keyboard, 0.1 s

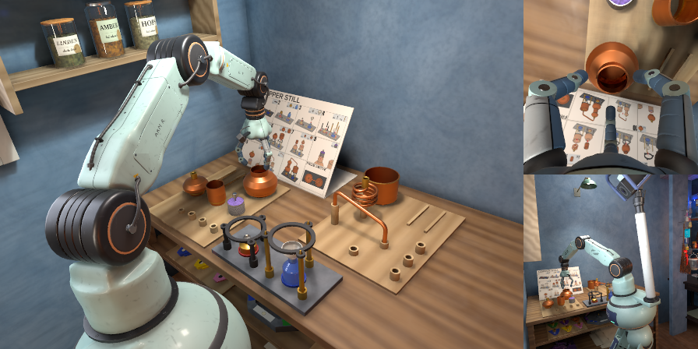R -54 565 1096, -1 100 -1, -51 0 86, 74, tips 0 -45 147, 39 22 146, -39 22 147. Base. Camera 1472, -4 49 87, 100 8 0

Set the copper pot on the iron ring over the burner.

> w1
